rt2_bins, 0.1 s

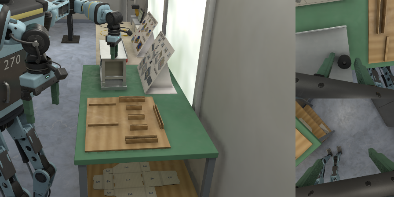R 425 -323 328, 0 0 -100, 0 -100 0, 110. L 280 523 207, 1 0 -100, 11 -99 0, 47. Base. Camera 930 -980 772, -25 86 -45, 95 31 5

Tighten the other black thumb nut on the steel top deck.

0 128 128 128 128 128 128 0 128 128 128 128 128 149 203 128 128 128
